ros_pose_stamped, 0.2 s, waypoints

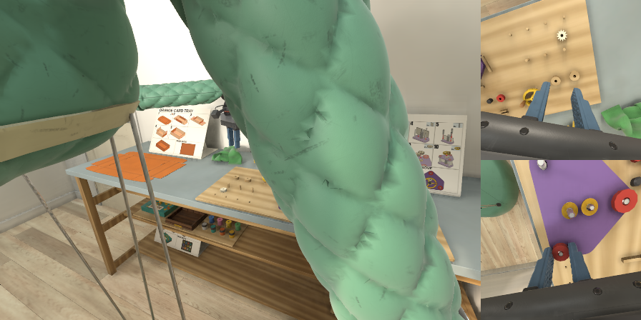R 593 -324 122, -1 1 -100, 100 -2 -1, 24. L 708 14 191, 0 0 -100, 52 86 0, 33. Base. Camera -77 -389 458, 84 41 -36, 42 -91 -5
right_pose: {position: {x: 0.5926, y: -0.3244, z: 0.1218}, orientation: {x: -0.713, y: -0.701, z: 0.002, w: 0.006}}
right_gripper: {position: 0.0237}
left_pose: {position: {x: 0.7079, y: 0.0143, z: 0.1911}, orientation: {x: -0.268, y: -0.964, z: 0.002, w: 0.001}}
left_gripper: {position: 0.0333}
base: {forward: 0.0000, left: 0.0000, turn_left: 0.000}

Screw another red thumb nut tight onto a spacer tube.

right_pose: {position: {x: 0.5931, y: -0.3240, z: 0.1221}, orientation: {x: -0.789, y: -0.615, z: 0.000, w: 0.001}}
right_gripper: {position: 0.0346}
left_pose: {position: {x: 0.7083, y: 0.0140, z: 0.1908}, orientation: {x: -0.269, y: -0.963, z: 0.002, w: 0.001}}
base: {forward: 0.0001, left: 0.0005, turn_left: 0.000}
